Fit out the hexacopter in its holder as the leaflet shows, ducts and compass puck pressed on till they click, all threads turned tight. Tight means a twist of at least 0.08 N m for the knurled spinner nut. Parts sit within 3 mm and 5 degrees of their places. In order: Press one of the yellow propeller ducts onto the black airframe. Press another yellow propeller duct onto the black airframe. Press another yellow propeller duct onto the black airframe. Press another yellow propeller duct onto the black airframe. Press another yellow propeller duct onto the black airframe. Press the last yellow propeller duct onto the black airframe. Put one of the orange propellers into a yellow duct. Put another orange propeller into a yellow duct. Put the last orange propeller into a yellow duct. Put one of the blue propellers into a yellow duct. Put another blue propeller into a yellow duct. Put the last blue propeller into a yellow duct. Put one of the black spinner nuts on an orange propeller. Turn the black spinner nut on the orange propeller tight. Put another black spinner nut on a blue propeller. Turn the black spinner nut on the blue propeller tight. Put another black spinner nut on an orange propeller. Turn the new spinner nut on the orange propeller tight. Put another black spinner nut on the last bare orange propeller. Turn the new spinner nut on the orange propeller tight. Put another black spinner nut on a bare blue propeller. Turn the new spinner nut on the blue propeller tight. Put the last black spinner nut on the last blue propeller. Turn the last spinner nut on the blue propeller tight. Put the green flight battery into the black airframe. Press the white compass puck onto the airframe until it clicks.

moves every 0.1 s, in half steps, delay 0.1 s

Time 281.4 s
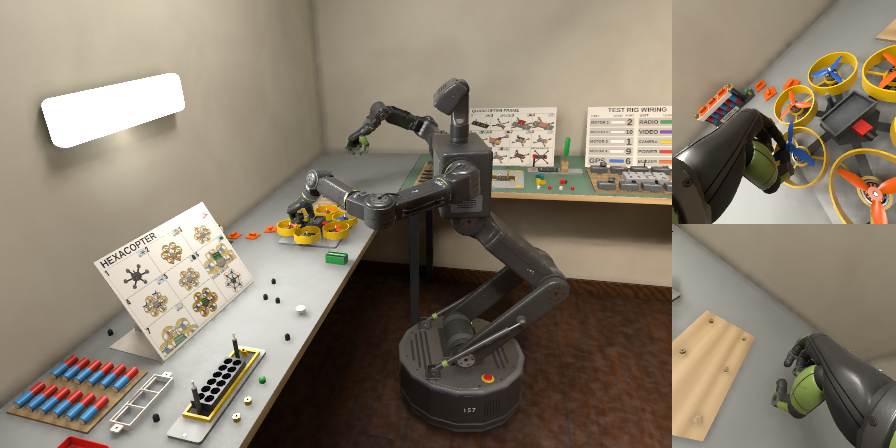C523 R514641779500600500409500540011t517529606i518565608m506544574r490540566l479539559e596623808 L459671657506600504588496452000t518464606i519446608m507456565r490458557l478459553e523631583

hold
hold
L501504494
L502508490
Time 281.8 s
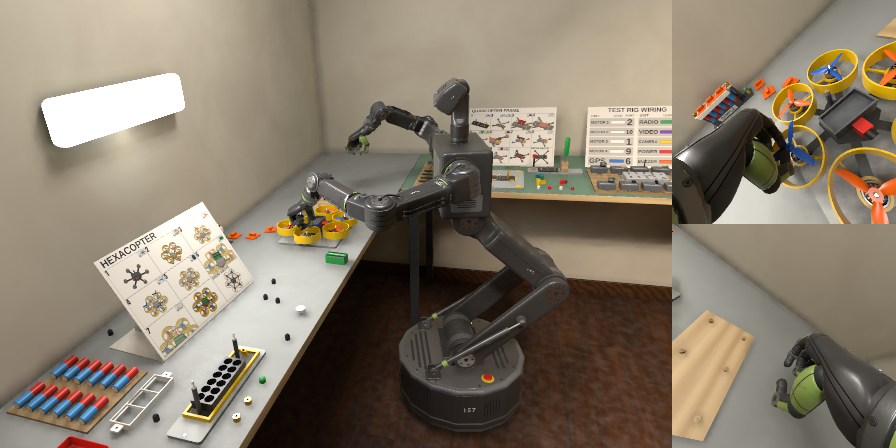C523 R514641779500600500409500541011t517529606i518565608m506544574r490540566l479539559e596623808 L459671657506600504588497452000t518464606i519446608m507456565r490458557l478459553e523631583

L502506490
hold
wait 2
L502500498
L502504498
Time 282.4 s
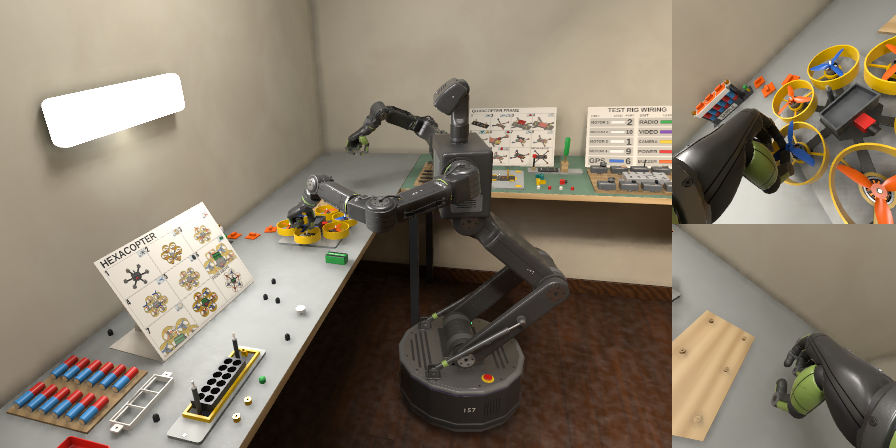C523 R514641779500600500409500540011t517529606i518565608m506544574r490540566l479539559e596623808 L458673656506600504588497452000t518464606i519446608m507456565r490458557l478459553e524632582

L502506498
L502504498
L502502498
L500502498
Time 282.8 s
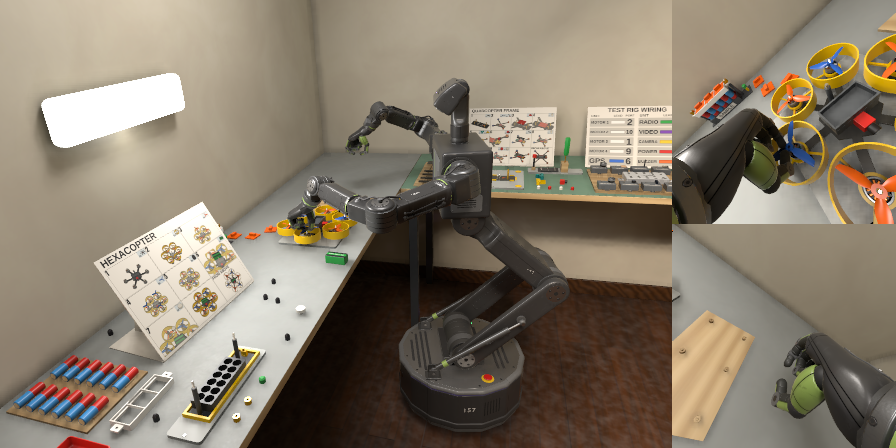C523 R514641779500600500409500540011t517529606i518565608m506544574r490540566l479539559e596623808 L459674656506600504588497452000t518464606i519446608m507456565r490458557l478459553e524633582

L500502498
hold
hold
hold
